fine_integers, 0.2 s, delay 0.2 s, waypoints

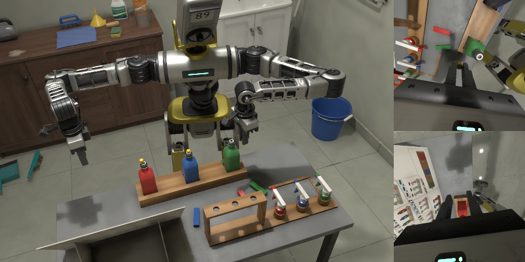R 370 -410 282, 1 0 -100, -94 -34 -1, 34. L 287 145 227, 0 0 -100, -92 -39 0, 13. Base. Camera 1196 -18 1101, -74 0 -67, 5 100 -6
36985,-41033,28160,-25685,18025,-56,3405,28698,14479,22679,-26120,17376,19,1312,0,0,0

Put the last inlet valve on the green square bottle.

36889,-41087,28198,-25678,17993,-122,3405,25246,9650,23079,-24151,20164,-33,1013,-4,0,2
